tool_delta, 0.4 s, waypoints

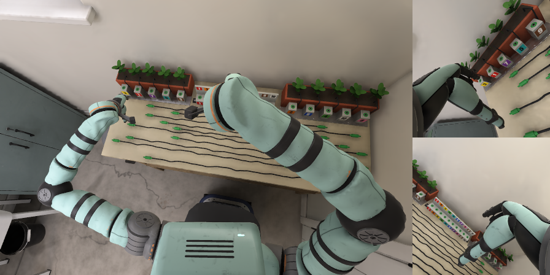R 15 473 232, 0 100 -1, 18 1 98, 61, tips 13 -11 103, 13 89 104, 5 37 63. L -413 749 348, -20 98 -1, 2 0 -100, 61, tips 13 11 103, 13 -89 104, 5 -37 63. Base. Camera 940, -10 96 28, 99 10 0

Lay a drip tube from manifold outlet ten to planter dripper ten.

R506502505502507500499t500500500i501500500m500500500 L539473564511480521499t500500500i500500500m500500500 B500500500
